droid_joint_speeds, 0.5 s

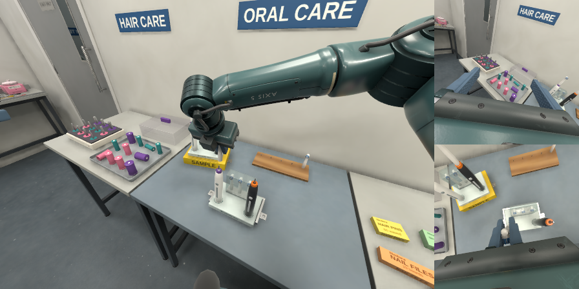R joints 119 11 -108 98 -91 87 112, 488 -37 250, 44 -24 -87, -48 -88 0, 12. L joints 6 49 48 133 -125 79 15, 413 465 392, 97 11 -19, 12 -99 4, 110. Torso joints 374. Base. Head -3 34. Camera 117 -4 520, 82 -4 -57, -5 -100 0

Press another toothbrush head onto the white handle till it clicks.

[-0.03, -0.02, -0.02, 0.02, -0.03, -0.02, 0.05, 1.00, 0.00, 0.00, 0.01, 0.00, 0.00, 0.00, 0.00, 0.00, 0.000, 0.000, 0.000, 0.000, 0.00, 0.00]
